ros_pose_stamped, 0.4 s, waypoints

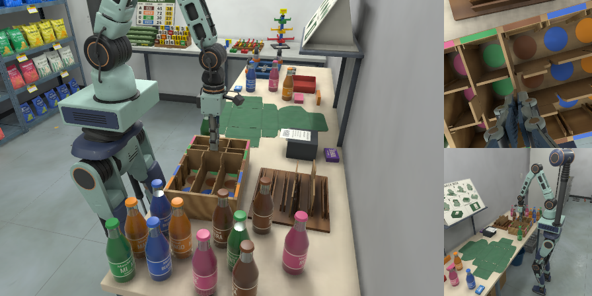R 368 -14 143, 0 -1 -100, 8 -100 1, 3. Base. Camera 617 -853 655, -22 83 -52, 97 26 0
pose: {position: {x: 0.3678, y: -0.0140, z: 0.1431}, orientation: {x: 0.999, y: 0.038, z: 0.000, w: 0.003}}
gripper: {position: 0.0030}
base: {forward: 0.0000, left: 0.0000, turn_left: 0.000}

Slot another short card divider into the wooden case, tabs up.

pose: {position: {x: 0.3680, y: -0.0142, z: 0.1190}, orientation: {x: 0.999, y: 0.038, z: 0.000, w: 0.001}}
gripper: {position: 0.0000}
base: {forward: 0.0001, left: 0.0000, turn_left: 0.000}
